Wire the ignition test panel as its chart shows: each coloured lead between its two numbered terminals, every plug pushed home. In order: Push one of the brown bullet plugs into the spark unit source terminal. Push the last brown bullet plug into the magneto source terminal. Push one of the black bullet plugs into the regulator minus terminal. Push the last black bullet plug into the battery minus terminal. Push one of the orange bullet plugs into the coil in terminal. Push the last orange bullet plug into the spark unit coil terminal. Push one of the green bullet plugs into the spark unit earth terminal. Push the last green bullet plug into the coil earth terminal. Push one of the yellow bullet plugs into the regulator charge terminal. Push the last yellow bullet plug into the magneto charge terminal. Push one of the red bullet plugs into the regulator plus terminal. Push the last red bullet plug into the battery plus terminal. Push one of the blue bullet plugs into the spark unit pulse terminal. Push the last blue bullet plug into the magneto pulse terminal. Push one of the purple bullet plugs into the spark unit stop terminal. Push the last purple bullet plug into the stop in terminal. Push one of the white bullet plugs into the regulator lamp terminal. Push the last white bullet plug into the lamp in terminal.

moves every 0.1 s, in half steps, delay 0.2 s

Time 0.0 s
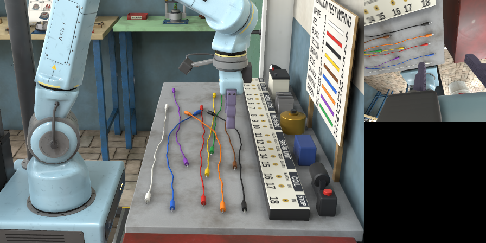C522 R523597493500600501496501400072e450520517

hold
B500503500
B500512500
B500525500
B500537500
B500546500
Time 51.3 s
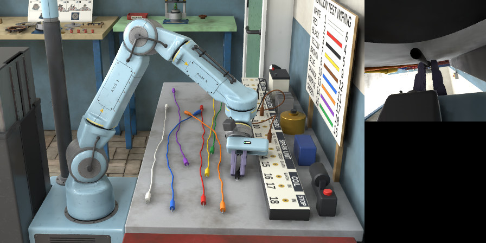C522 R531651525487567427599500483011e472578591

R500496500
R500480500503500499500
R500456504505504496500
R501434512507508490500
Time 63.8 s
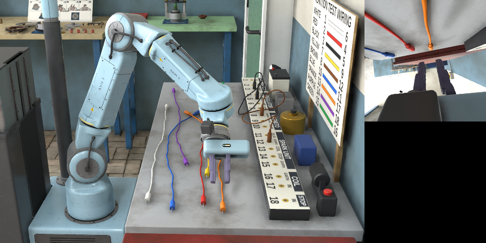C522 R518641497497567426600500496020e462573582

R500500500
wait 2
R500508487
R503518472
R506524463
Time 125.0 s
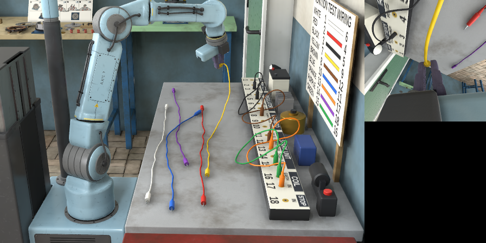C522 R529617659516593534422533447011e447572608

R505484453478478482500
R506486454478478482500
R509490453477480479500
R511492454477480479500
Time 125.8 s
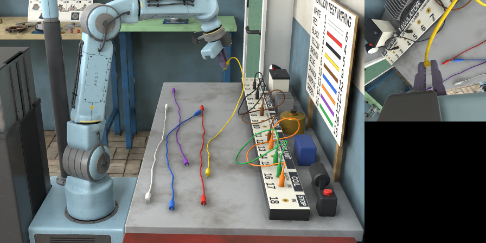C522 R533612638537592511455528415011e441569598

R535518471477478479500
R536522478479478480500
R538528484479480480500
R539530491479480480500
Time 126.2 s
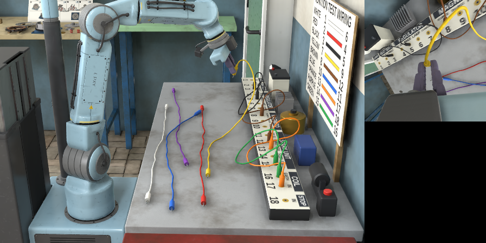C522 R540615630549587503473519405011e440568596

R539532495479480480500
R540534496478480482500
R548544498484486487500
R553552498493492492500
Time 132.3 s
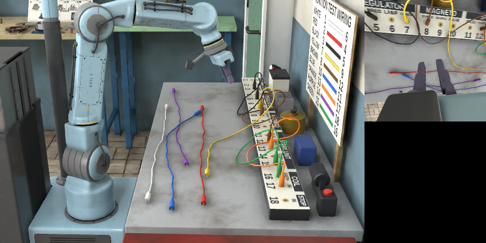C522 R533618613537593490524480405021e437567590

R481508424483482527500
R482508423483482527500
R483508425482482526500
R479506424482482526500
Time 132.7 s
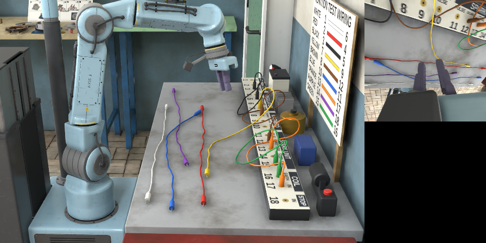C522 R528620596519597483542476412021e438567588

R481506424482482526500
R481506424483482527500
R481506424483482527500
R481506424482482525500e514504512
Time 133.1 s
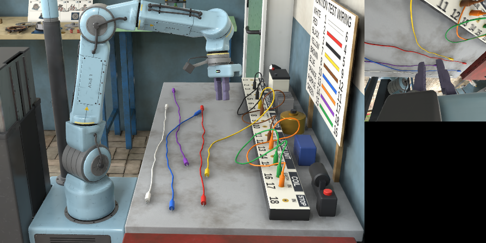C522 R524621579503596471558475423021e441568589

R480506426482482525500e516504513
R482506427482482526500e517504507
R482506423483482527500e519504503
R481510424483482527500e520504506
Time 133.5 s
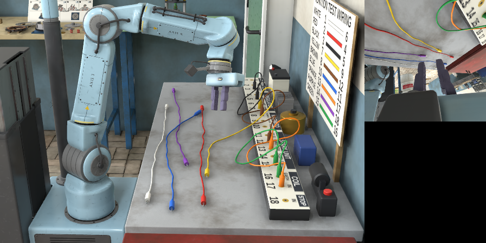C522 R520623563490591459573479435021e444568591

R481514429482482525500
R484524433482482525500
R485538438482482525500
R488550453482482525500
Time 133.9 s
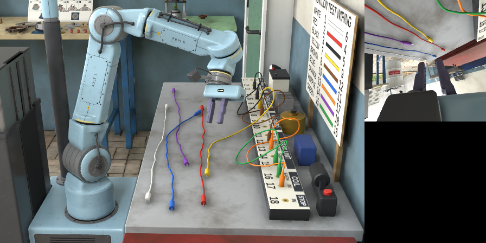C522 R516626546479581446585487448021e448569592

R493556471485484524500
R498552487489488517500
R499542497494492508500
R500526500496496503500
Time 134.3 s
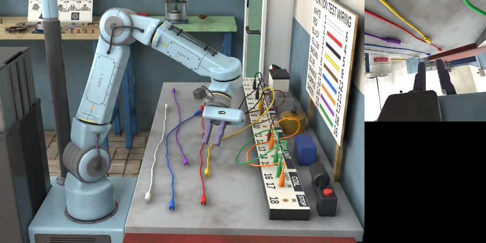C522 R514637537472570434592499460021e455571595

R500512500499500502500
hold
hold
hold
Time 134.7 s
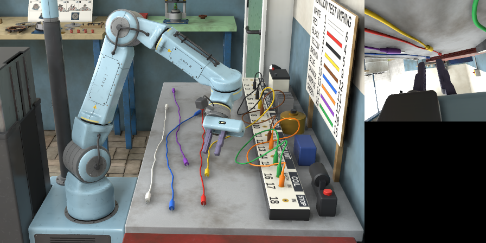C522 R514642537471567432592500462021e459573597

hold
R499504493500492500500
R497510485500484500500
R492516476500478500500
R491520470500472500500
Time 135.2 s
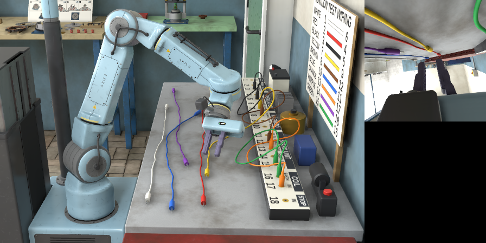C522 R514642536474567430594501466021e458573597

R493520471501472498500
R495520479501476498500
R496520486500482500500
R498520490500488500500
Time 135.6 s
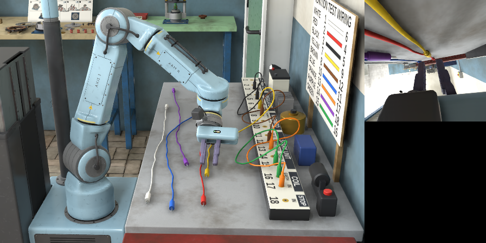C522 R512646530488567427599500485021e453570592

R499518493
R499516497
R500510500
R500508500
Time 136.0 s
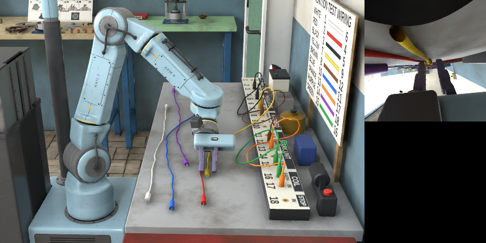C522 R512650528494567426600500492021e452570591

hold
hold
R500506500500500500479
hold
hold
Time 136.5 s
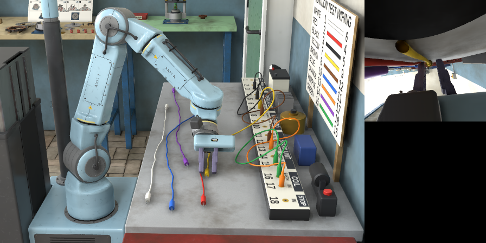C522 R512651528494567426600500492021e453570592

hold
hold
hold
R500504500503500499500
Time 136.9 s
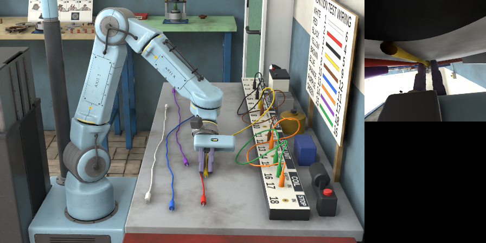C522 R512651528494566426600500492011e453570592

R502492501
R501476503504502497500
R503458506506508492500
R503444511512514486500
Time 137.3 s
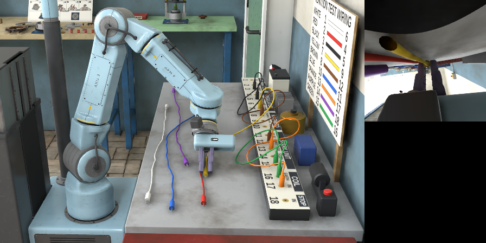C522 R512650528494567426600500492010e452570591

R505440516516518482500
R506440519517520480500
R508444527518520478500
R509450534520520479500
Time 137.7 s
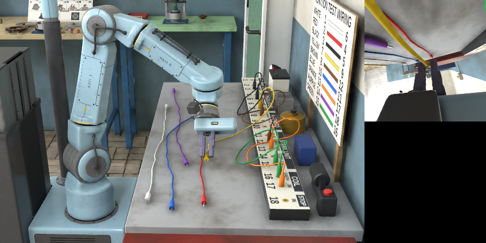C522 R512639530495574433598492483010e444568586

R512456542520522479500
R514464550518522478500
R513470557518520478500
R513474557520520479500
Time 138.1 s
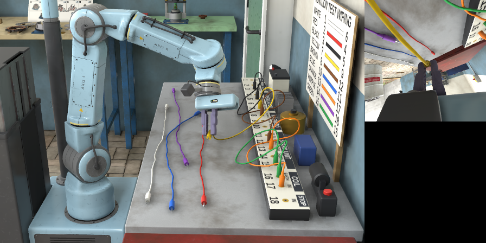C522 R514628538498583445592480466010e437567582

R516480560520520479500
R516482560520520479500
R517484563520520479500
R515484562521522477500
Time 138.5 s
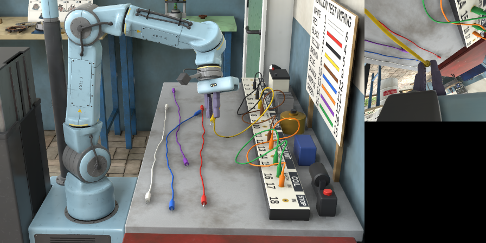C522 R517622551505590458581471448010e434566580

R516484560519520476500
R516484560518520478500
R517484563520520479500
R516484560520520479500
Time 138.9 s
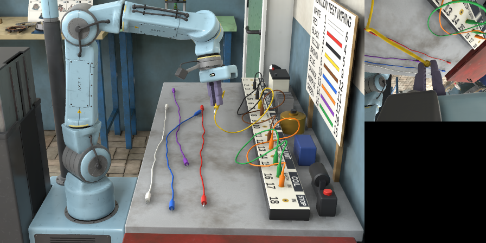C522 R521618564515594470566468432010e432566578

R518484559521520477500
R521486563519520476500
R522490561518520478500
R524492562520520479500
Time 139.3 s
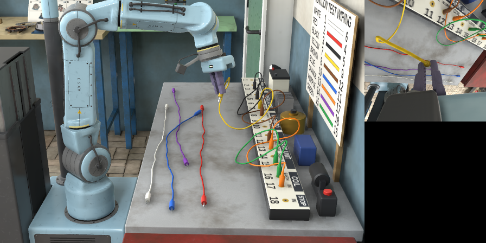C522 R525614578527594481549470418010e430566577

R528496558521520477500
R532500555519520476500
R539510550520520479500
R547518540520520479500
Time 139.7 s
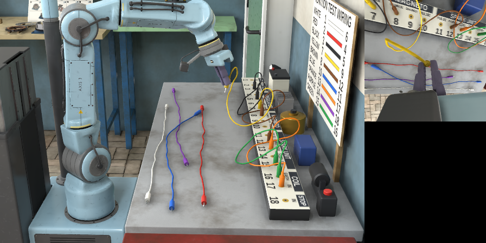C522 R530613591540591489530476408010e430566578

R550526524519520476500
R551534515519522476500
R553538507521522477500
R554542501518520478500
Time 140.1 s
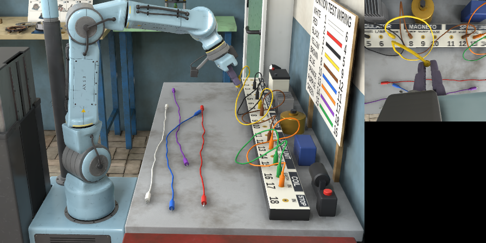C522 R540616600554584495512486402010e433566582

R556548496513512484500e539508541
R557554494506506492500e551512549
R545552496
R529542493
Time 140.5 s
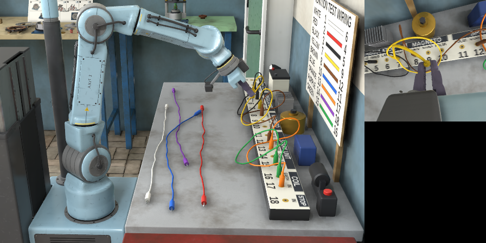C522 R552625601565576498497499400010e440567589

R513528498
R505518498
hold
R500504500
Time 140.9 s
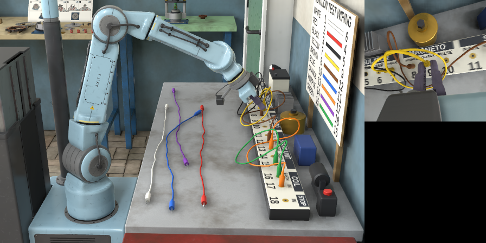C522 R559635601566575497496500400010e448570595

hold
hold
hold
R500508500
R500514500
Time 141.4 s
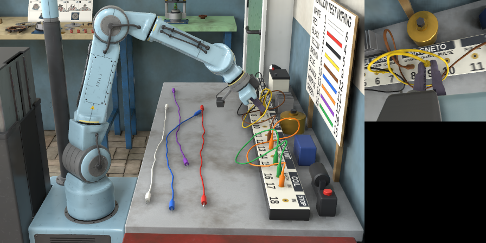C522 R559636601566575497496500400010e449570596

R500516500
R500512500
R500512500
R499512502
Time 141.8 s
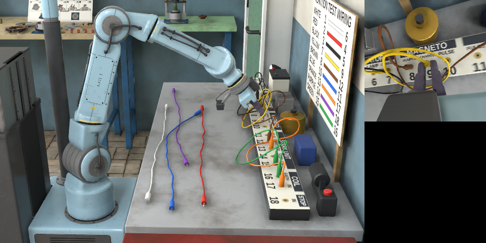C522 R559639601566575497496500400010e449570596

R499512502
R500512500
hold
hold
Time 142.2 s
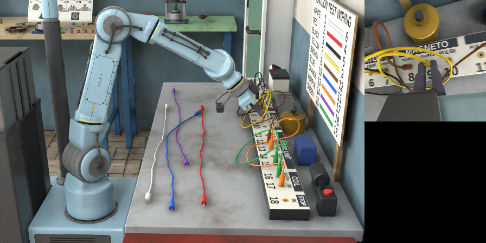C522 R559640601566575497496500400010e450570597

hold
R500508500
R500514500
R500520500
R500524500
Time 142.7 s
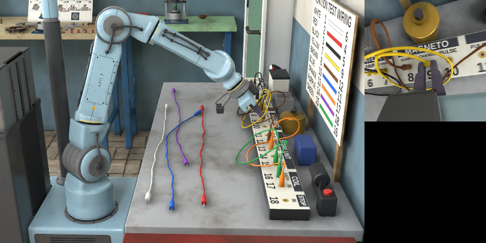C522 R559641601566575497496500400010e450570597

R500524500
R500518500
hold
hold
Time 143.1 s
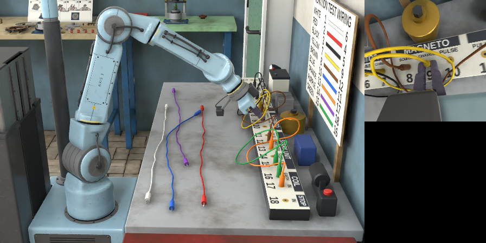C522 R559643601567574497496500400010e451570597

R500510500
R500504500
R500500500
R500498500
hold
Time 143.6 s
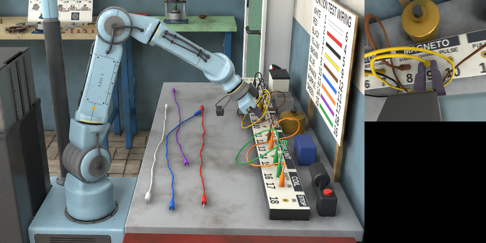C522 R559643601566575497496500400010e451571597

hold
R500498500500500500510
hold
hold
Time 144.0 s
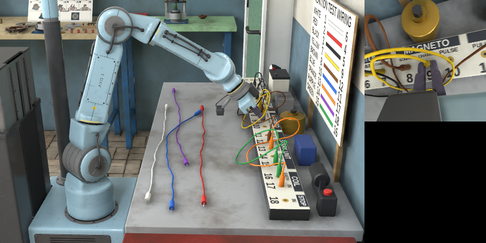C522 R559643601566575497496500400010e451571597

hold
hold
R498500504
R490496506
R479490505
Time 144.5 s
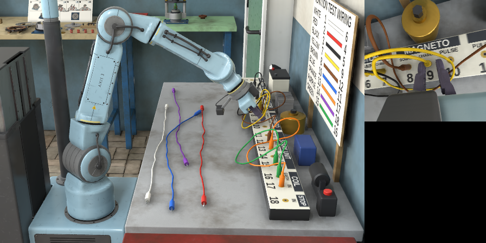C522 R559642601566575497496500400020e451571597

R469476504
R458458503
R453448503504504505500
R459452501512512511500
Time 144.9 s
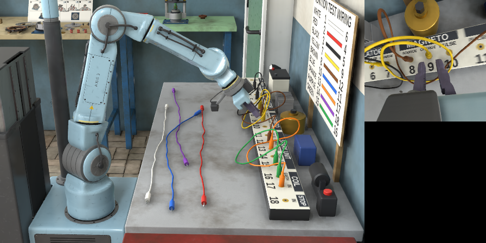C522 R553638602566575497496500400020e446569595

R468458501517516516500
R473464499519520519500
R476470503521520520500
R477474508523520521500
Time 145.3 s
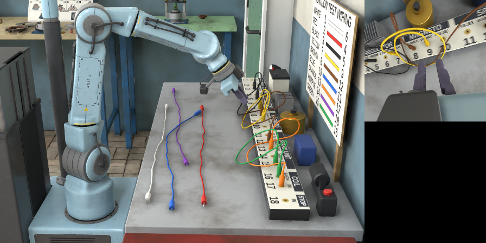C522 R545628602559581499486509401020e438567587

R476474512523520521500
R474478516522520523500
R473484517520522522500
R474488520521522520500
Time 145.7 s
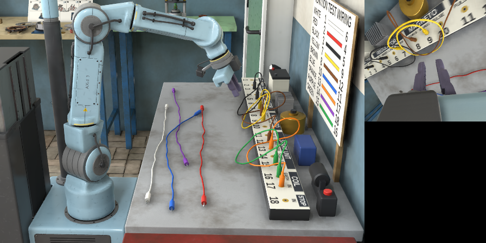C522 R539622604546589505469521407020e436567585

R476492524521520520500
R475496525523520521500
R476500528523520521500
R478502529521520520500
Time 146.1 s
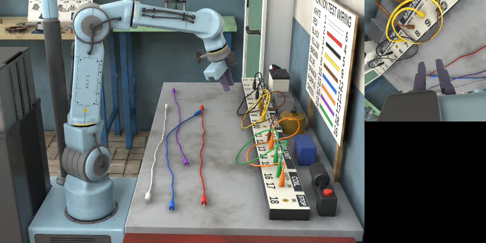C522 R533620609533594513450529418020e437567586

R480506530521520520500
R481508531523520521500
R482510529523520521500
R482512529521522520500
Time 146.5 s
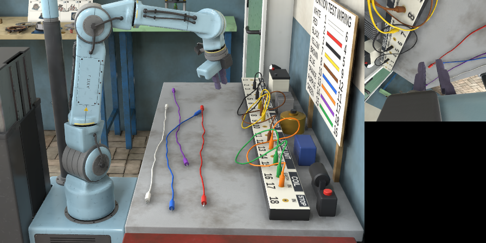C522 R528620615521595525434532432020e438567587

R481512528521522520500
R480512530523520521500
R482512529521520520500
R482514529521520520500
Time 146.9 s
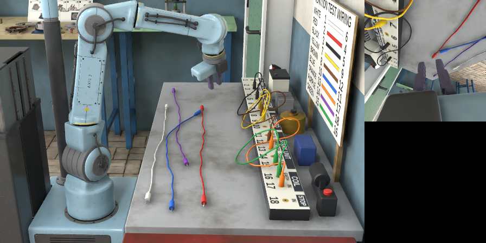C522 R524623622511592537419530450020e439567588

R483518527523520521500
R484520526523522521500
R482522525521522520500
R483526523522520518500
